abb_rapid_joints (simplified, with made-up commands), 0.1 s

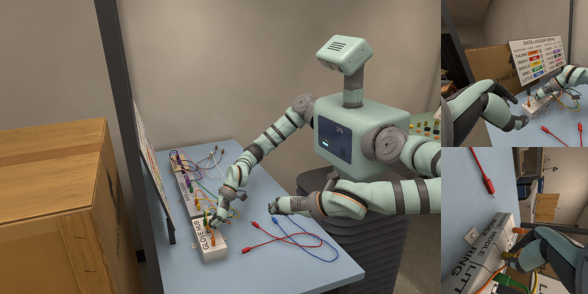R joints 53 19 -46 88 38 -63 -6, 589 28 886, 65 -15 -74, 26 96 3, 0, tips 11 30 104, 13 48 106, 6 38 52. L joints 39 103 -38 124 136 -23 11, 442 243 1058, 0 -64 -77, -95 25 -21, 17, tips 13 -19 104, 12 -60 105, 5 -36 63. Torso joints 247. Base. Camera 761 818 1535, -25 -88 -40, -95 30 -5
T_ROB_R: MoveAbsJ [53.1,18.9,-45.9,88.1,38.3,-63.3,-6.4], v10, fine, tool0;
T_ROB_R: g_MoveTo 0.2;
T_ROB_R: Set_thumb [11.1,30.1,103.5];
T_ROB_R: Set_index [13.3,47.9,105.9];
T_ROB_R: Set_middle [5.8,37.9,52.4];
T_ROB_L: MoveAbsJ [38.6,102.7,-37.9,123.8,136.4,-22.8,11.2], v10, fine, tool0;
T_ROB_L: g_MoveTo 16.7;
T_ROB_L: Set_thumb [13.1,-18.6,104.0];
T_ROB_L: Set_index [12.5,-59.7,104.9];
T_ROB_L: Set_middle [4.8,-36.3,62.7];
Set_torso [247.0];
Set_base [0.0,0.0,0.0];

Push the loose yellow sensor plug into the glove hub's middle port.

T_ROB_R: MoveAbsJ [53.3,19.0,-45.7,88.8,38.7,-64.5,-6.0], v30, fine, tool0;
T_ROB_R: g_MoveTo 0.0;
T_ROB_R: Set_thumb [16.5,58.7,88.9];
T_ROB_R: Set_index [20.3,15.9,87.6];
T_ROB_L: MoveAbsJ [38.5,103.0,-37.8,124.1,136.5,-22.6,11.1], v20, fine, tool0;
T_ROB_L: Set_thumb [13.5,-18.4,103.8];
T_ROB_L: Set_index [12.3,-59.7,104.9];
T_ROB_L: Set_middle [4.7,-36.0,62.2];
